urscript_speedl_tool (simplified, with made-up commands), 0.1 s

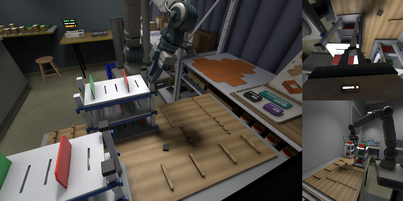R 0 273 481, -41 91 3, 31 17 -94, 26. Base. Camera 1420, -1 63 78, 100 1 0

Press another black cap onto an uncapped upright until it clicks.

speedl(in_tool([-0.007, -0.003, 0.013, -0.34, 0.33, 0.05]), a=5)
rq_move(255)
set_base([0.000, 0.000, 0.00])
